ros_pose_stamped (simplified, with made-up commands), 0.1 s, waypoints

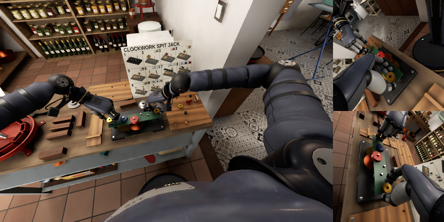R 459 -68 926, 0 -1 -100, 56 83 -1, 31, tips 14 23 125, 24 69 125, 7 70 125, -10 41 58, -22 41 53. L 474 160 926, 0 0 -100, 39 92 0, 31, tips 16 -23 125, 24 -70 126, 6 -69 125, -10 -42 57, -22 -41 53. Base. Camera 119 -20 1403, 55 -16 -82, -28 -96 0
right_pose: {position: {x: 0.4592, y: -0.0678, z: 0.9258}, orientation: {x: 0.295, y: 0.955, z: -0.005, w: 0.001}}
right_gripper: {position: 0.0310}
right_thumb: {thumb_x: 0.0138, thumb_y: 0.0235, thumb_z: 0.1245}
right_index: {index_x: 0.0237, index_y: 0.0693, index_z: 0.1254}
right_middle: {middle_x: 0.0066, middle_y: 0.0696, middle_z: 0.1251}
right_ring: {ring_x: -0.0104, ring_y: 0.0415, ring_z: 0.0581}
right_little: {little_x: -0.0222, little_y: 0.0409, little_z: 0.0530}
left_pose: {position: {x: 0.4736, y: 0.1598, z: 0.9262}, orientation: {x: 0.198, y: 0.980, z: 0.000, w: 0.001}}
left_gripper: {position: 0.0314}
left_thumb: {thumb_x: 0.0156, thumb_y: -0.0230, thumb_z: 0.1246}
left_index: {index_x: 0.0242, index_y: -0.0698, index_z: 0.1256}
left_middle: {middle_x: 0.0063, middle_y: -0.0691, middle_z: 0.1248}
left_ring: {ring_x: -0.0098, ring_y: -0.0418, ring_z: 0.0572}
left_little: {little_x: -0.0222, little_y: -0.0414, little_z: 0.0528}
base: {forward: 0.0000, left: 0.0000, turn_left: 0.000}

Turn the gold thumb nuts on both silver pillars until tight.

right_pose: {position: {x: 0.4605, y: -0.0685, z: 0.9258}, orientation: {x: 0.069, y: 0.998, z: -0.002, w: 0.001}}
right_thumb: {thumb_x: 0.0145, thumb_y: 0.0236, thumb_z: 0.1245}
right_middle: {middle_x: 0.0066, middle_y: 0.0689, middle_z: 0.1252}
right_ring: {ring_x: -0.0105, ring_y: 0.0403, ring_z: 0.0630}
right_little: {little_x: -0.0216, little_y: 0.0399, little_z: 0.0568}
left_pose: {position: {x: 0.4734, y: 0.1599, z: 0.9262}, orientation: {x: -0.014, y: 1.000, z: -0.002, w: 0.001}}
left_gripper: {position: 0.0315}
left_thumb: {thumb_x: 0.0157, thumb_y: -0.0225, thumb_z: 0.1246}
left_index: {index_x: 0.0241, index_y: -0.0688, index_z: 0.1257}
left_middle: {middle_x: 0.0063, middle_y: -0.0687, middle_z: 0.1248}
left_ring: {ring_x: -0.0098, ring_y: -0.0408, ring_z: 0.0612}
left_little: {little_x: -0.0212, little_y: -0.0394, little_z: 0.0586}
base: {forward: 0.0001, left: 0.0000, turn_left: 0.000}
